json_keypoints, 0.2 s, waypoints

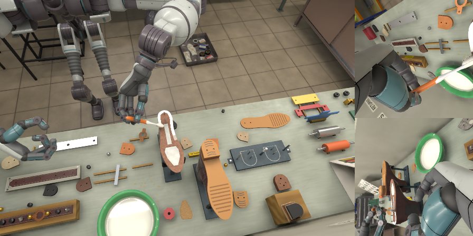R 841 0 299, -25 97 -1, 78 19 -59, 16, tips 24 33 133, 26 84 136, 9 54 93. L 858 255 308, 94 -20 -29, 34 73 59, 4, tips 21 -46 154, 30 -70 154, 6 -70 155. Base. Camera 1229 277 909, -48 16 -86, 27 96 3
{"right": {"points": [871.2, -115.8, 300.6, 827.1, -3.1, 309.8, 855.2, 3.8, 288.4], "thumb": [24.0, 32.8, 133.3], "index": [26.0, 83.9, 135.6], "middle": [8.6, 54.5, 93.0]}, "left": {"points": [745.1, 279.0, 342.0, 861.6, 263.7, 314.7, 853.7, 246.3, 300.8], "thumb": [21.1, -46.0, 153.7], "index": [29.6, -69.6, 153.6], "middle": [5.8, -70.3, 154.6]}, "base": [0.0, 0.0, 0.000]}

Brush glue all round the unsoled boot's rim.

{"right": {"points": [871.3, -116.1, 300.5, 827.2, -3.5, 309.7, 855.4, 3.6, 288.2], "thumb": [24.2, 32.2, 133.3], "index": [26.1, 83.9, 135.5], "middle": [8.6, 54.5, 93.1]}, "left": {"points": [756.1, 271.2, 340.3, 872.0, 256.7, 310.8, 865.4, 242.5, 298.5], "thumb": [22.6, -69.1, 145.1], "index": [30.0, -55.9, 148.1], "middle": [6.4, -60.9, 150.0]}, "base": [0.0, 0.2, 0.000]}
